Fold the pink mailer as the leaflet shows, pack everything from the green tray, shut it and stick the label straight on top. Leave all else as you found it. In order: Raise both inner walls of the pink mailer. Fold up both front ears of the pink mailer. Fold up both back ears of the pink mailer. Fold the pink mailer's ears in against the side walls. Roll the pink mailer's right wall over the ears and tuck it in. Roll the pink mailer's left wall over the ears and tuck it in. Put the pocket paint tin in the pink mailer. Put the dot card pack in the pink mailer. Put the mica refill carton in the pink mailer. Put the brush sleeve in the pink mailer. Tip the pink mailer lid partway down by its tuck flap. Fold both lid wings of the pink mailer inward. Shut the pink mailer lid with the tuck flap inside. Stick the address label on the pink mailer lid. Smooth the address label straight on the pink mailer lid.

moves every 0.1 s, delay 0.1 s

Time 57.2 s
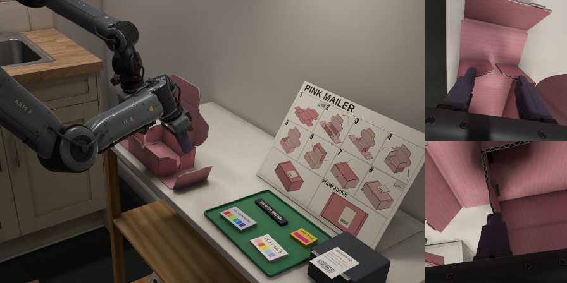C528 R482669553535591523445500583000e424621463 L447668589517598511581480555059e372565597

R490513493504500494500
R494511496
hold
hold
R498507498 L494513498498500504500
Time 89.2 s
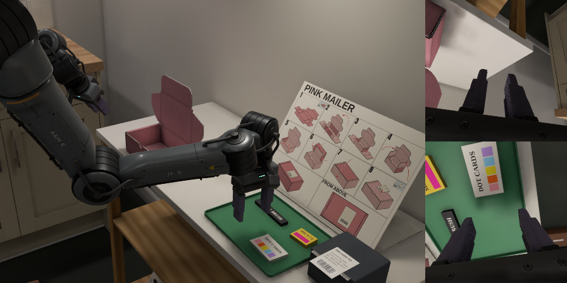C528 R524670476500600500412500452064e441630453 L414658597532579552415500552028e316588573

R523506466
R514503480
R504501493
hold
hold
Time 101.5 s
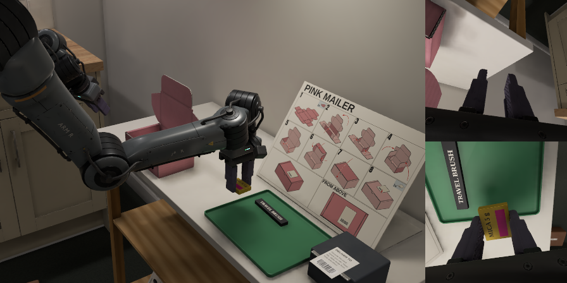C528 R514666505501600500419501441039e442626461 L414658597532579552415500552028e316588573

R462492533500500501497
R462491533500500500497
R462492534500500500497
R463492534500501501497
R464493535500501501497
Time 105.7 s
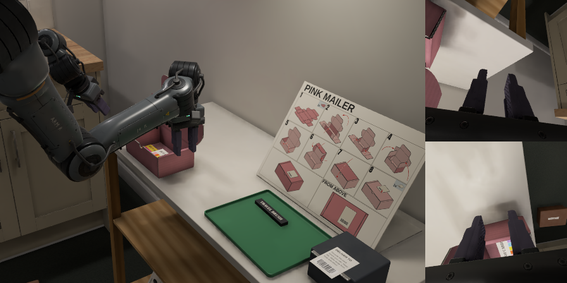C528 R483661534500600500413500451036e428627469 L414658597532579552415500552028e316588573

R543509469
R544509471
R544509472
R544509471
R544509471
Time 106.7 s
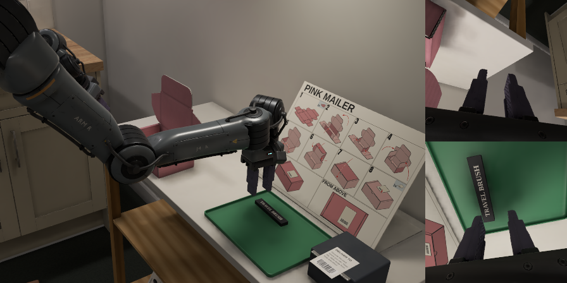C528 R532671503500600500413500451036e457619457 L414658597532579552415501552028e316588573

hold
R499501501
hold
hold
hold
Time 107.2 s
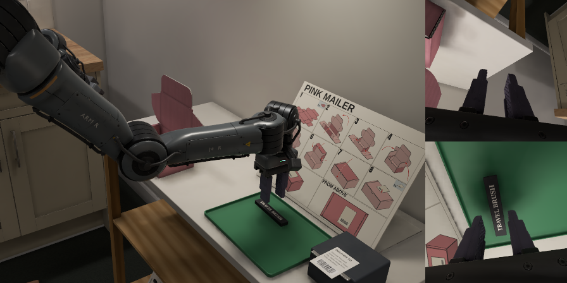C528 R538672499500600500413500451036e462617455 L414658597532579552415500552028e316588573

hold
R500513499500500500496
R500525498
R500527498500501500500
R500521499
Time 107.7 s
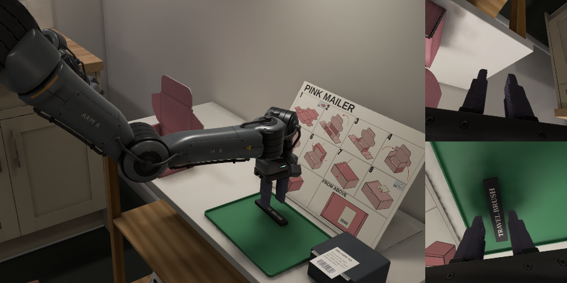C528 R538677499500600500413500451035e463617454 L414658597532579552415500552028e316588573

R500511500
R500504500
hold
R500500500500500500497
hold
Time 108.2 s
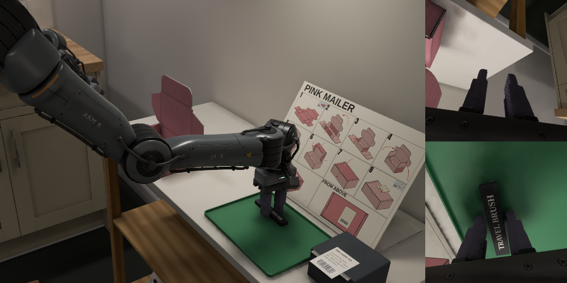C528 R538683499500600500412500452032e464616453 L414658597532579552415500552028e316588573

hold
R500499500500500500497
R500499500500500500497
R500500500500500500497
R500501500500500500497
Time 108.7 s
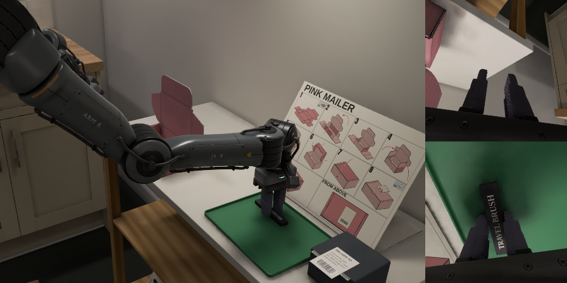C528 R538683499500600500412500452024e464617453 L414658597532579552415500552028e316588573

R500500500500500500497
R500500500500500500497
R500500500500500500497
R500500500500500500497
R500500500500500500497
R500500500500500500497
R500500500500500500497
R500500500500500500497
R500500500500500500497
R500500500500500500497
R499497501500500500497
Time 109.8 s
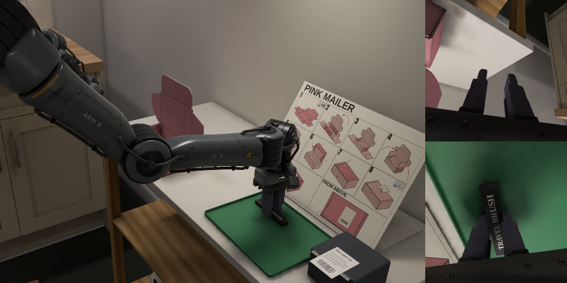C528 R538683499500600500412500452021e464617453 L414658597532579552415500552028e316588573

R493482505500499500497
R485469510500499500497
R473473517500498500497
R463483523500498500497
R458488526500498501497
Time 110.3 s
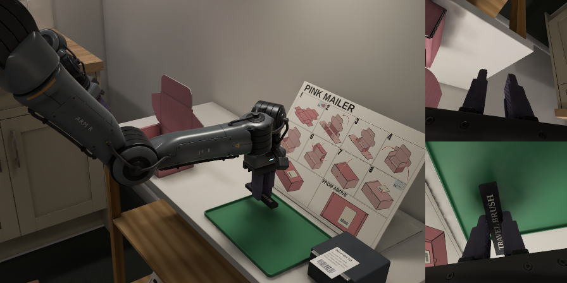C528 R529673504501600500414501450021e457620456 L415658597532579552415500552028e316588573

R458489526500498501497
R459488526500497500497
R458489526500497500497
R458489526500497501497
R459488526500498501497
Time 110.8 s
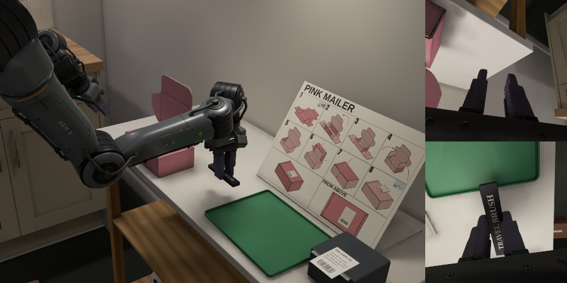C528 R505666518501600501416501446021e439626464 L414658597532579552415500552028e316588573

R460489527500498500497
R460490528499498500497
R462491530499498501497
R465492534500498501497
R468494538500499500497
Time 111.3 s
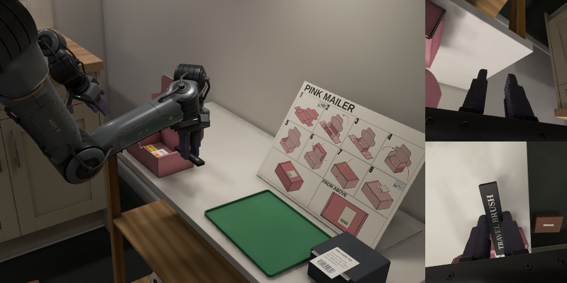C528 R483660532500600500418500443021e427627469 L414658597532579552415500552028e316588573

R470496540
R473497541501500500497
R473499542501500500497
R475504541
R478512537500500501497
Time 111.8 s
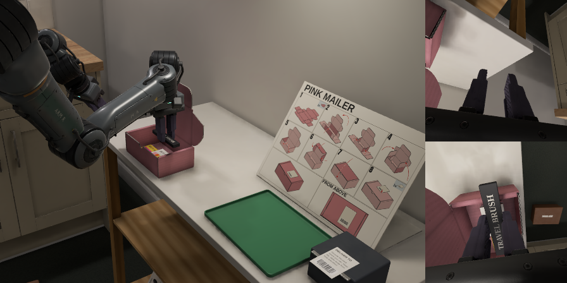C528 R466659554501600500418500442021e426623477 L414658597532579552415500552028e316588573

R488527525
R498539513501500500500
R504540505
R505533502501500500511
R504518501
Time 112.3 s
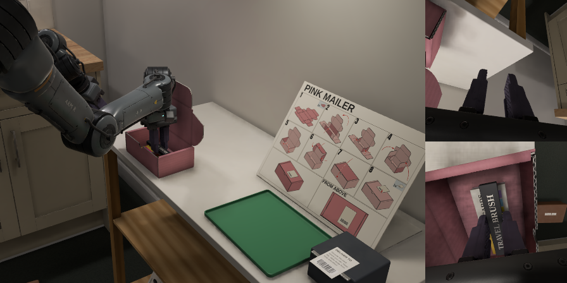C528 R462676564500600499418500442021e432619481 L414658597532579552415500552028e316588573

R501506500
hold
hold
hold
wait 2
R498483499
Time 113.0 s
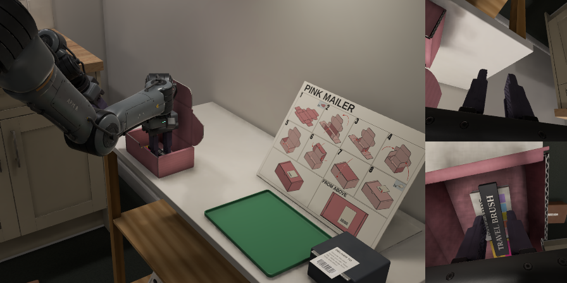C528 R462679564500600500418500442032e434618480 L414658597532579552415500552028e316588573

R497466498
R496460499
R497463498
R498477498
R499493499
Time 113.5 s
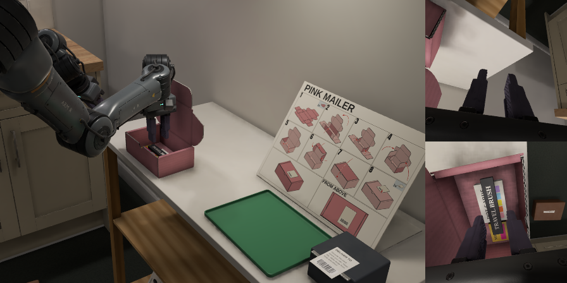C528 R461663563500600500418500442032e429619481 L414658597532579552415500552028e316588573

hold
hold
hold
hold
B499501495
B497505482
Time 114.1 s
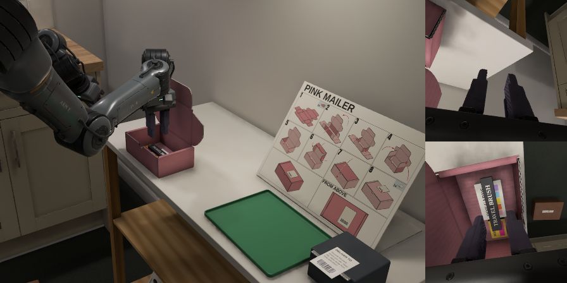C528 R461661563500600500418500442032e428619482 L414658597532579552415500552028e316588573

B495509464
B493513449
B492515441
B491515441
B492513447
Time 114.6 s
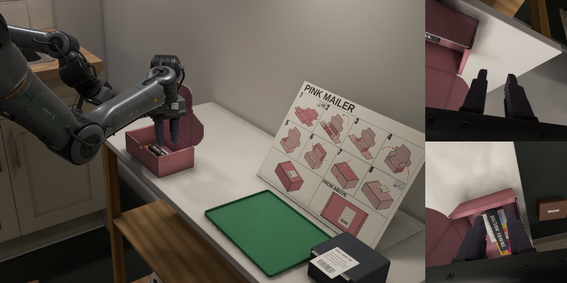C528 R469661547500600500411500455032e425619471 L428658587540579547423500564028e328588578

B494510460
B497506478
hold
hold
hold
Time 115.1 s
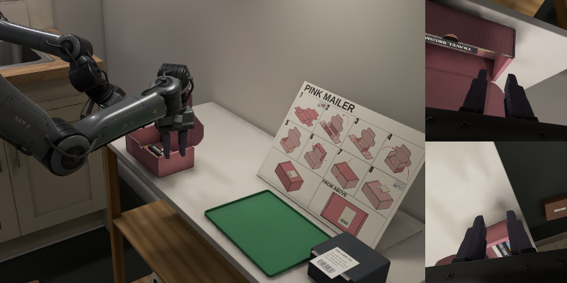C528 R474661532500600500406500466032e421619463 L439658577545579542432500573028e338588581

hold
hold
R501498501504503497503 L505490502503504494496
R503496502508506494505 L511480504505508488493
R502496503509507494500 L511477505506510486500
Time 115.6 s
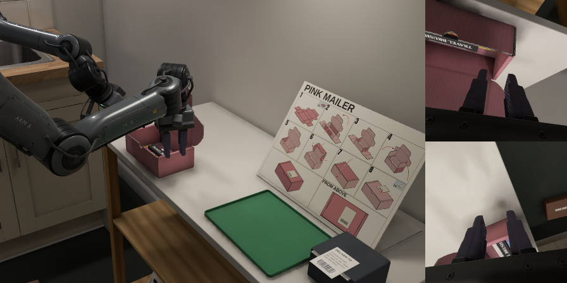C528 R475660533502600503405503468032e421620462 L440656577549577542434501575028e336587582

R504495503509507494508 L511477505506510485489
R505495503509507493500 L511477505506510485500e485482511
R504496502509507493503 L511476504506509485497e489483509
R504495502509507494500 L511475504506509485500
R504495502509507494500 L511476504506510485496
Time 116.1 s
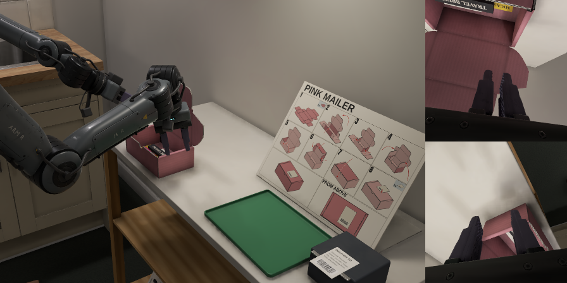C528 R476658534515597519403518483043e418625454 L446643580574555539449507586014e327578588

R504495503509508493500 L511475505507510485500
R504495502509508493505 L511475504507509485500
R504494502509507493500 L511476503506509485500e498498501
R504494502509507493503 L510477503506510485496
R504494502509507494500 L510478503506510485500
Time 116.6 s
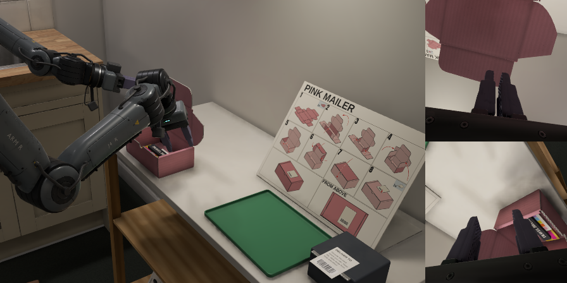C528 R479655535530590532405532501048e420629443 L452630583591528530467506594010e324576589

R505494502509507494500 L511480502506509486495
R504494501509507493500 L514480502506508487500
R504494501509507493505 L520481502505507489500
R504494501509507494500 L533487502502504494500e527502491
R504494502509506494500 L542493503e535500488
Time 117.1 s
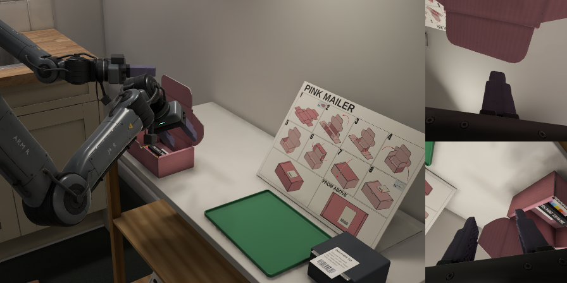C528 R481652536546579542411541520056e428629430 L459619584599502516484500599000e327579588

R503496501505503496500 L530496502
hold
hold
R499501500500500500500 L499501500500500500500
hold
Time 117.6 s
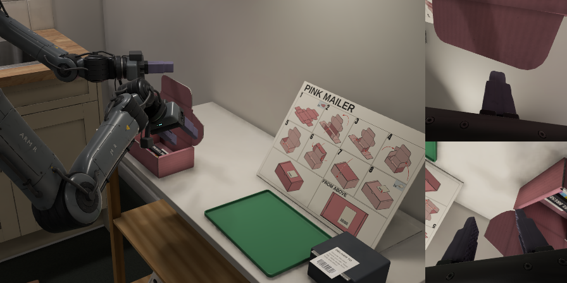C528 R481650537552573545415543529056e433627425 L470617586599500515485500599000e337579585

hold
L499508501
L500515501
R500500500 L500514500
L499507500
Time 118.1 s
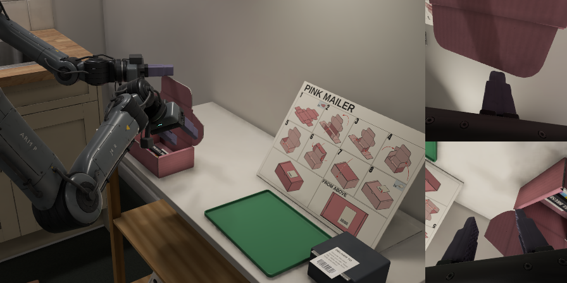C528 R482650537552572545415544529056e434627425 L471620586599500514486500599000e338581584

L495504497
L489505493
L484507490
L482510489
L483512490e492500503
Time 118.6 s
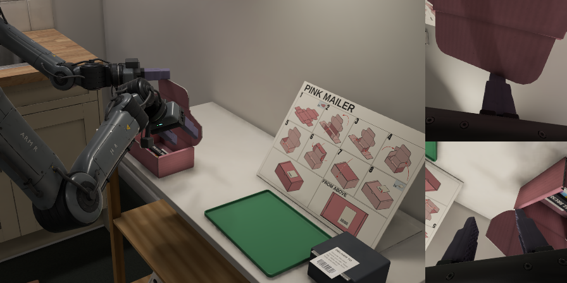C528 R482650537552572545415544529056e434627425 L467622583599499515485500599000e336583584

L485515491
L487518492
L486522491
L485528491
L486528491
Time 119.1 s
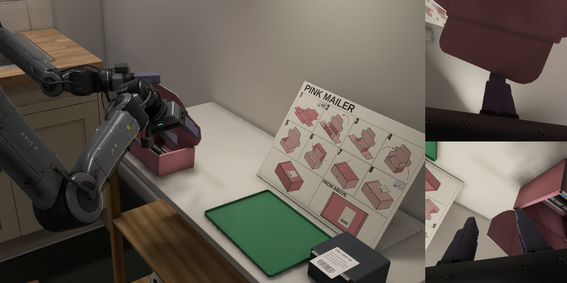C528 R482650537552572545415544529056e434627425 L461625578599498514486500599000e332584585

L490523494
L494520497
L496517498
L498510499
L501492502e502493503
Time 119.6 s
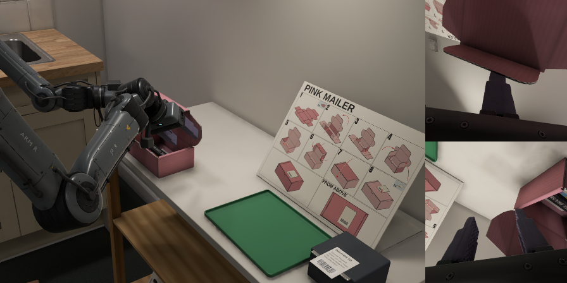C528 R482650537552572545415544529056e434627425 L456636575599500514486500599000e331590582

R500500501501500500500 L503475504e498480510
R502498503503499502500 L495466506501501502500e487473516
R503497505506498505500 L483468507501501505510e475469519
R502497506507497507500 L477481514501503510508e470465519
R502497506507497506500 L479497521501504515512e473466515
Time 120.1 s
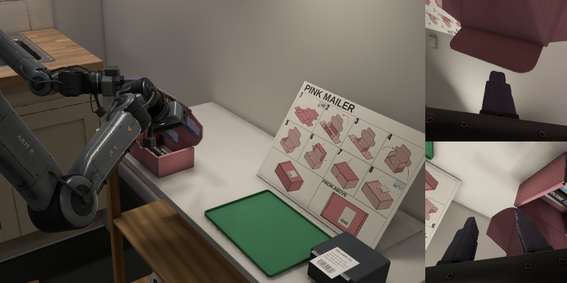C528 R483649538549572549413539529056e429629426 L453624577599503514486499599000e325580588

R504496506507498506500 L482506524502505517500e477468511
R504496506507498506500 L485511523502505518524
R503496506507497506500 L489516523502505518500
R503496506507497506500 L495520522502505518516
R504496506507497506500 L502525520502504518500
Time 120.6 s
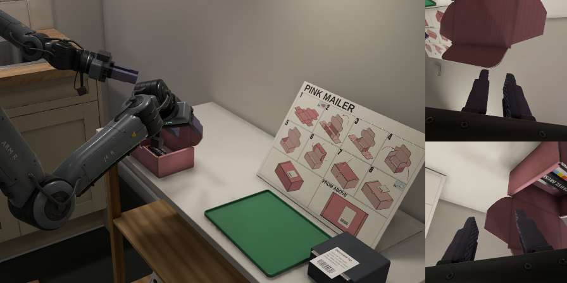C528 R484647541537570561407524529056e418632435 L443627589594533506496494600024e314564593

R504496506507497506500 L507529519502504518518
R503495506507498506500 L509533518502505518500e534493495
R503496505507498506500e496497517 L509531516502504517500e537493492
R502497503e498495509 L506518510501502511500e524497494
L503505503
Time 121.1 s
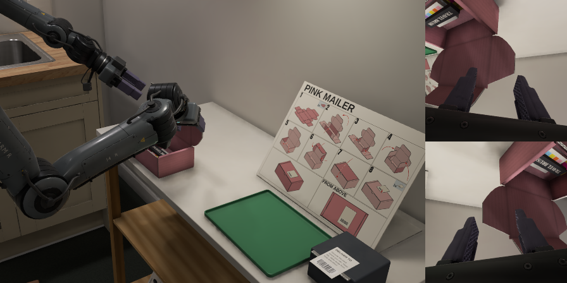C528 R485645545525566571404509526056e414631445 L446644599578562499507492599056e328559592

hold
hold
hold
R500500500
hold
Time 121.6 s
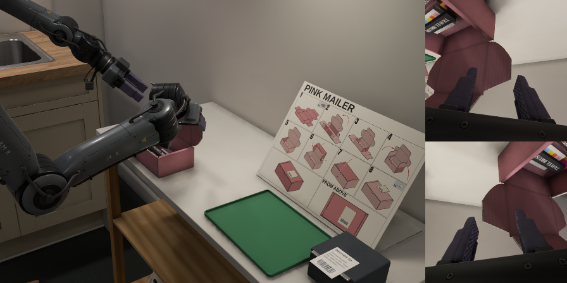C528 R486645545525565572404508526056e414631445 L447645600576565499508493599056e330559591

L500500500
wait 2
R502505506499500501500 L506505500499500501500
R505511513499500503497 L513510500499500503497
R507512515498499503500 L516512500498500503500
R506512514498499503500 L516511500498500503500
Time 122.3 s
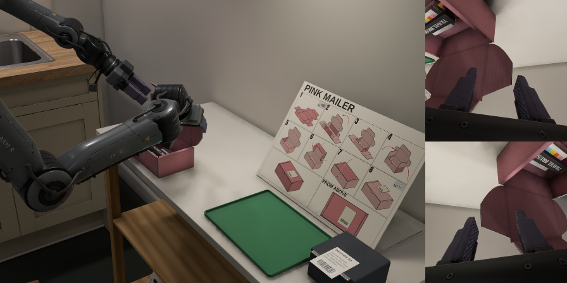C528 R487648549523567571403506525056e416629447 L450648600574567498508494600056e334561590

R505512514498500503500 L514513499498499503500
R505511514498501503493 L513511499498498503494
R501507508499508502500 L507507498499492502500
R496502501500515501500 L500503496500485500500
R492502497501518500500 L494502496500482499500e495500503
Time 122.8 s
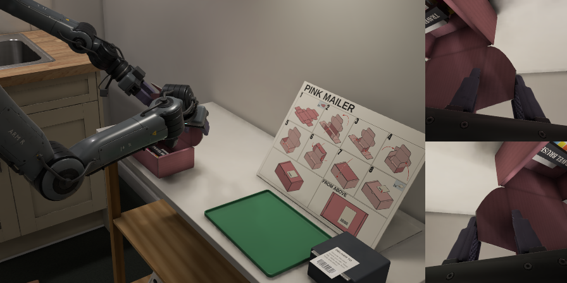C528 R489653555525570567406502533047e420626451 L457653600572570502499498600047e343565586

R494501498501518500500 L495501496499482500500e498499501
R496501499501518500500 L497499496499482500500e499501500
R496500499501518500500 L498499496499482499500e501503499
R494500499501518501500 L498500496499482499500e505504497
R494500500501518501500 L498500496499482499500e506504496
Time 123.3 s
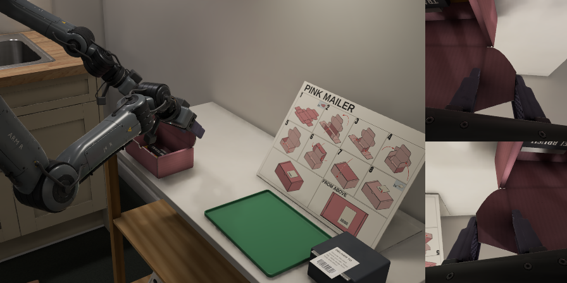C528 R486653553546569556422501563047e418630444 L454653599567569526465499594048e341565586

R495500500501518500500 L499500495499482499500e508505495
R495500500501517500488 L499499494500484499487
R493500501501510501500 L499500492500490500500
R490500503500503500476 L499500490499497500476
R488501503 L498500489
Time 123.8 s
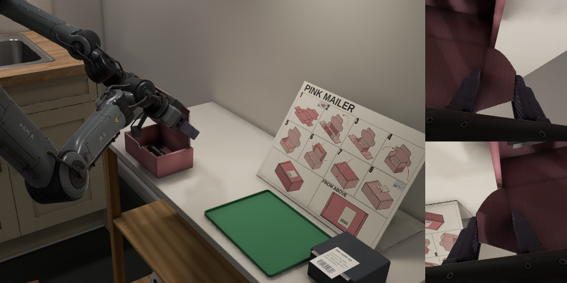C528 R484653553559569542442500581046e423627446 L453653596559569542442500581047e346568584

R489501503500500500472 L498500489500500500467
R490500503 L499500490
R491500503500500501488 L500500491500500500485
R492500503 L499500493
R495500502500500500500 L499500495
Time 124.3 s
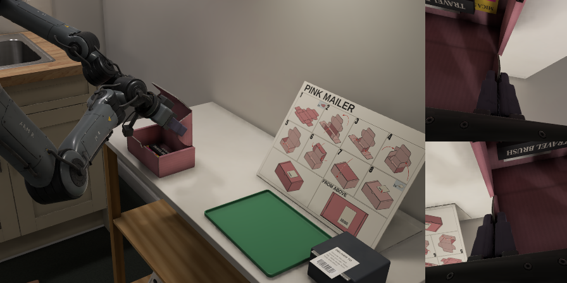C528 R478653554558569542442500581006e423627447 L452653591559569542442500581006e346569584

R497500501
L500500498
hold
hold
R497502499504501494500 L498503498504500494500
R494505498507502489500 L496506496507499489500e494504502
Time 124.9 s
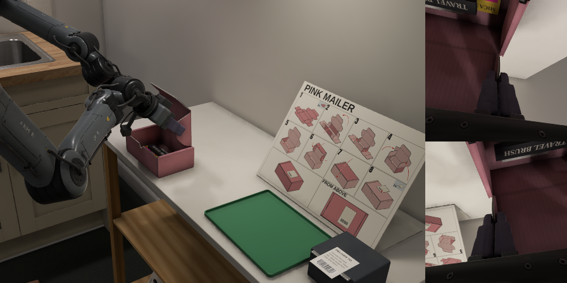C528 R478653554559568543442500581006e423627447 L452653590559568543442500581006e346569584

R491508496509503487500 L492508494508499487500e498504500
R493507497509503487500 L494508494508499487500
R494507497509503488500 L495508495508499486500
R495508497509503488500 L495508496508499487500
R495508497508502488500 L495510497508499487500e512516488
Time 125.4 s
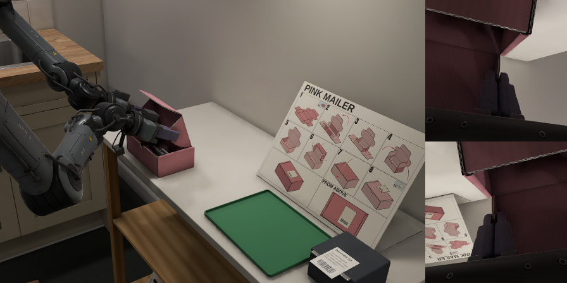C528 R474657552576541550447497584006e421629441 L449657587573542554440502580006e348573582

R495509497508501487500 L495510497508499487500e514523484
R496509497508500487500 L495510498508500487500e515526481
R496508498507500488514 L497509498508500488500e513527479
R498505499505500493500 L498506498505500493500e508519486
hold
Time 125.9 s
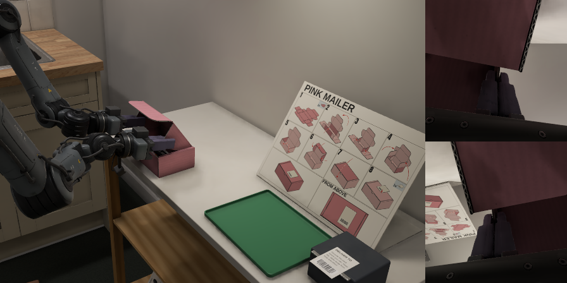C528 R472661551583518553447497585006e417631442 L447661586579518559440503580006e354583575

hold
R497499498
R481495488
R465491480498499500503
R466489482493495499500
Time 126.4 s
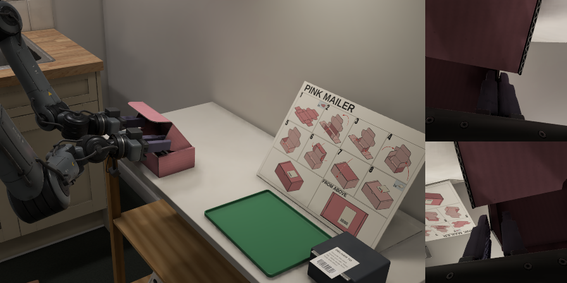C528 R466660548583517554446496584023e416632440 L447661586579518559440503580006e354585573

R476487491489491497503
R484484496487489497500
R484484497486488497503e519495482
R486484499485488497500
R489484501485489498505
